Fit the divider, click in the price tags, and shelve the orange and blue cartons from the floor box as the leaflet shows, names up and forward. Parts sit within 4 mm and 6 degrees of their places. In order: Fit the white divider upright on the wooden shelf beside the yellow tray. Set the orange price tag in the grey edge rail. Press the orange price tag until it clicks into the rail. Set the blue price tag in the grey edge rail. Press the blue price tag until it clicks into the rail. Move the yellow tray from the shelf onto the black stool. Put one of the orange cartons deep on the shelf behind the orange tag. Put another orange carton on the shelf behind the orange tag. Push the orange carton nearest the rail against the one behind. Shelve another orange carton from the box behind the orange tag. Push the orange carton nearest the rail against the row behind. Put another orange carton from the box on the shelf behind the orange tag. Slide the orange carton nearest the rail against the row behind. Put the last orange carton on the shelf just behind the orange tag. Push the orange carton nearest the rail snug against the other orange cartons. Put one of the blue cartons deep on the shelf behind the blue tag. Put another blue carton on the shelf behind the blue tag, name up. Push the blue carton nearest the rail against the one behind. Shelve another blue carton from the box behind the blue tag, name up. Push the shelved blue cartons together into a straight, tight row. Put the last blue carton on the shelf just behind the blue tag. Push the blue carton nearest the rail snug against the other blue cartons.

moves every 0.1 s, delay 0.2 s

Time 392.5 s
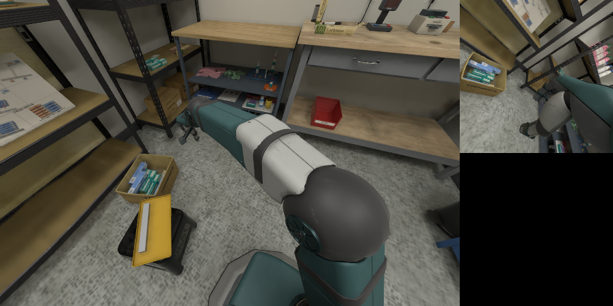C549 R460606371505597525428486568058t515510624i521583626m504583626e528543270 E535549

B562504572
B565505575
R500500500 B567505577
B569505580
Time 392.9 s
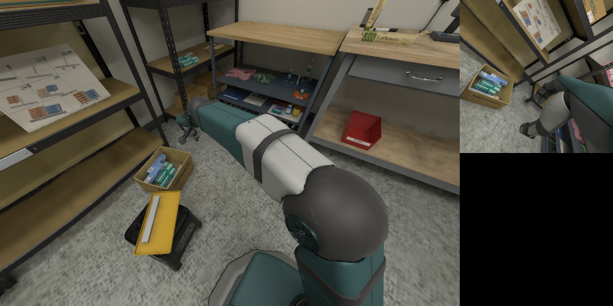C549 R459606371505597525428486568058t515510624i521583626m504583626e529543271 E535549

B570506582
B572506584
B573506584
B574506584
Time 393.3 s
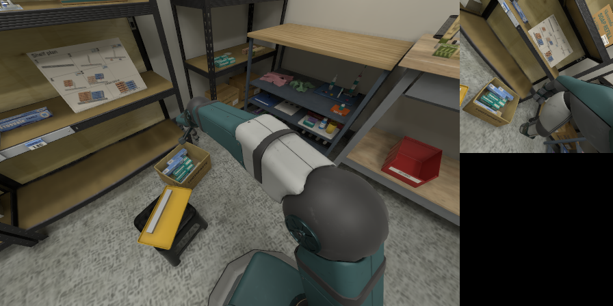C549 R459606371505597525428486568058t515510624i521583626m504583626e528543268 E535549

B574506586
B573507585
B573507585
B572506582
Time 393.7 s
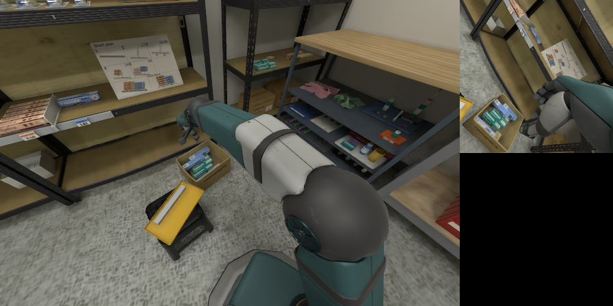C549 R459606371505597525428486568058t515510624i521583626m504583626e528543271 E535549

B572506579
B570506579
B568506577
B565505573
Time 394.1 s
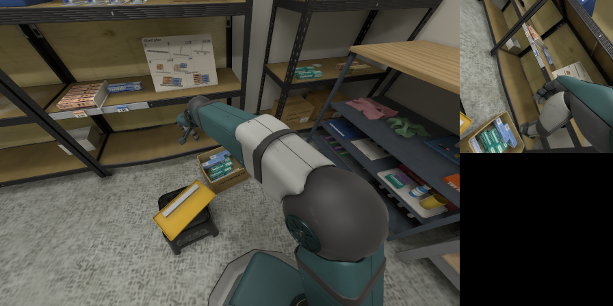C549 R459606371505597525428486568058t515510624i521583626m504583626e528543268 E535549

B563505569
B561504566
B558504563
B554503559
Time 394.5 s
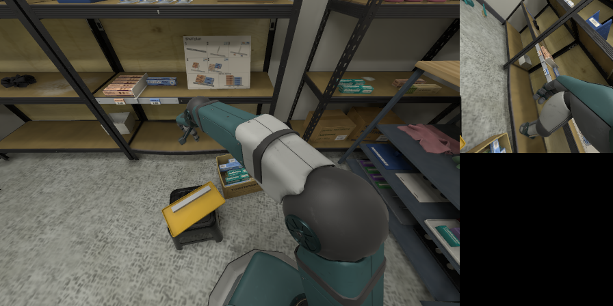C549 R459606371505597525428486568058t515510624i521583626m504583626e528543268 E535549

B550503555
R501500500 B547503550
B543502546
B538502540
